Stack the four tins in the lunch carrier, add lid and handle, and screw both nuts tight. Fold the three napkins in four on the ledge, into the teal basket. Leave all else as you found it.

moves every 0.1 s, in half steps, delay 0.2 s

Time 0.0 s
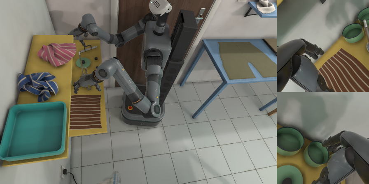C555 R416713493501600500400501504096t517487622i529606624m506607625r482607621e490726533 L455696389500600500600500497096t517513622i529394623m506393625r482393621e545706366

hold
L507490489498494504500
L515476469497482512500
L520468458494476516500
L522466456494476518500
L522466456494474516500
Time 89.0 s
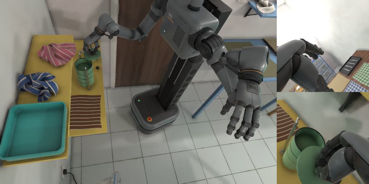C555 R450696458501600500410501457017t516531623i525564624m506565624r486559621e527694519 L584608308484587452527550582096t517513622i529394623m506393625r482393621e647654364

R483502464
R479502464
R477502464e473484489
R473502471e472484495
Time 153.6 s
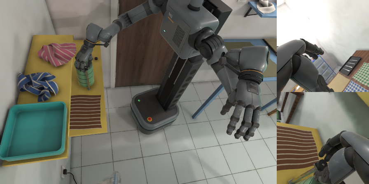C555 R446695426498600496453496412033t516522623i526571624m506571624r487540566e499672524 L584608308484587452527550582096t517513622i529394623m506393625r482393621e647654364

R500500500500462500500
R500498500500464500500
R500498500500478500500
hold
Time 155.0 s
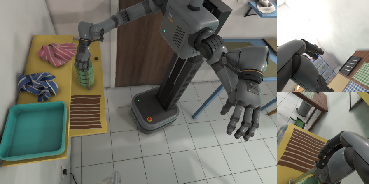C555 R446695426499600496483496402021t517526623i525564624m506564625r487540566e496668524 L584608308484587452527550582096t517513622i529394623m506393625r482393621e647654364

R500500502500516500500i500496500
R500500500498530500500t500501500i500501500m500499500
R500500500500538500500t500508499i500497499m500496499r500500499
R500500500500538500500t501515497i500494498m500493498r500500497
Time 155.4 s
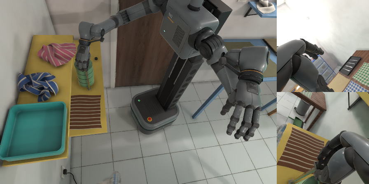C555 R446695426499600496475496403022t517524623i525561625m506565624r487540566e497669525 L584608308484587452527550582096t517513622i529394623m506393625r482393621e647654364

R500500500500538500500t501518495i499492497m500492496
R500500500500540500500t501510498i500495498m500495498r500500497
R500500500500540500500t501511498i499494498m500493498r500500497
R500498500500538500500r500500497
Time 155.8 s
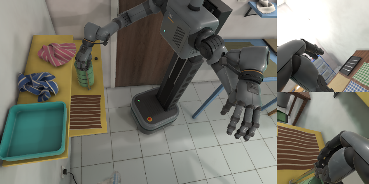C555 R446695426498600496448496414017t516528623i525561624m506563624r487540564e499673524 L584608308484587452527550582096t517513622i529394623m506393625r482393621e647654364

R500500500500538500500r500500497
R500500500500538502500
R500500500500538502500t502511497r500501497
R500500500500540500500
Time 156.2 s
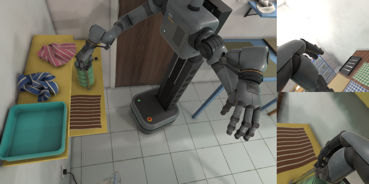C555 R446695426497600496426496433017t516528623i525561624m506563624r487540560e502676521 L584608308484587452527550582096t517513622i529394623m506393625r482393621e647654364

R500500500502538500500
R500500500502538500500r500501499
R500500500500538500500
R500500500500538500500
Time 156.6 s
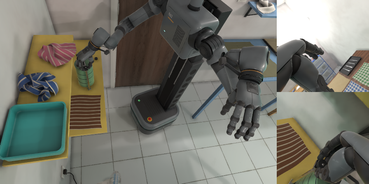C555 R446695426496600498410496457017t517528623i525561624m506563625r487541558e503678515 L584608308484587452527550582096t517513622i529394623m506393625r482393621e647654364

R500500500500538500500
R500500500500538500500
R500500500500538500500
R500500500500538500500
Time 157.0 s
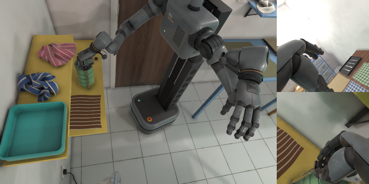C555 R446695426496600499401496485017t517528623i525561624m506563624r487542557e505678508 L584608308484587452527550582096t517513622i529394623m506393625r482393621e647654364

R500498500502538500500t501512497r500501499e500490464
R500498498502538500500
R500498500500540500500t501511497
R500498500500540500500
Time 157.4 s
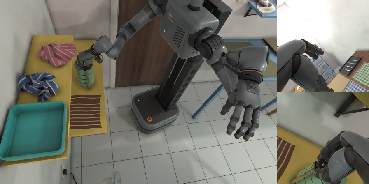C555 R445695426496600500401496510017t517528623i525561624m506563624r487542557e505677502 L584608308484587452527550582096t517513622i529394623m506393625r482393621e647654364

R500498500500538502500t502513497i499492498m500492497
R500498500500536502500t502511497i499494498m500493497
R500498500500522500500t502513497i499493498
Rt502511497i500494498
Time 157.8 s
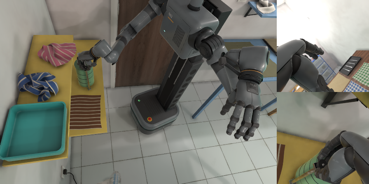C555 R445695426496600502409496541017t517528623i525561624m506563625r486543556e507675492 L584608308484587452527550582096t517513622i529394623m506393625r482393621e647654364

Rt502513497i499493498m500492497
Rt502511497i500494498m500493497
hold
hold
hold
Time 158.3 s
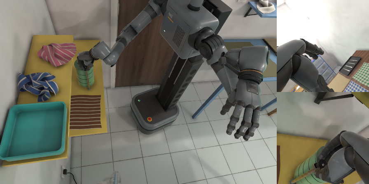C555 R445695426496600502412496547017t517528623i525561624m506563624r486543556e507674491 L584608308484587452527550582096t517513622i529394623m506393625r482393621e647654364

R502498498
hold
Rt502512497
Rt502513497i499493498m500492497
Rt502515495i499492497m500491496
Rt501508498i500496499m500495498
Rt500499500i500499500m500499500
Ri500501500m500501500
Rt500498500i500502500m500501500
R500498500t500498500i500502500m500502500
R500498500t500497500i500502500m500502500
Rt500495500i501508499m500507499r500499504
Rt500497500i501507500m500507499r500499505
Rm500504499r500500506
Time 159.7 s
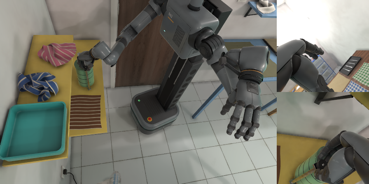C555 R445695425496600502412496547024t517525623i525564625m506567625r486543556e507674490 L584608308484587452527550582096t517513622i529394623m506393625r482393621e647654364

Rr500499505
Rm500499500r500499505
Rr500498504
R500500500500492500500
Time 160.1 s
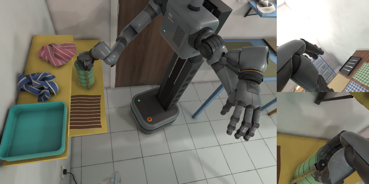C555 R445695425496600502412496547033t517522623i526571625m506572624r487542563e507674490 L584608308484587452527550582096t517513622i529394623m506393625r482393621e647654364

R500500500500476500500
R502500502500466500500
R502500502500462500500e492510543
R500500500500460500500
